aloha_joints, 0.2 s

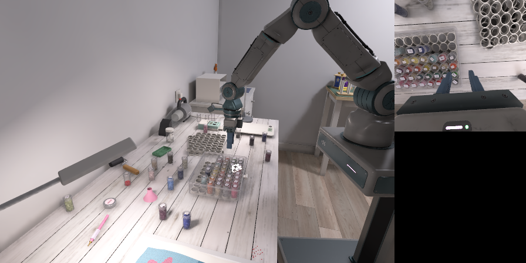R joints -6 42 -23 109 28 35 -23, 534 -103 858, -1 1 -100, -23 -97 -1, 40. Torso joints 542. Base. Camera 629 804 1276, 4 -93 -37, -100 -5 0
[-0.100, 0.735, -0.410, 1.901, 0.494, 0.613, -0.397, 0.37, 0.542, 0.000, 0.000, 0.000]

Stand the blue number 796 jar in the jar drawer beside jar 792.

[0.012, 0.698, -0.399, 1.979, 0.492, 0.568, -0.519, 0.37, 0.542, 0.000, 0.000, 0.000]
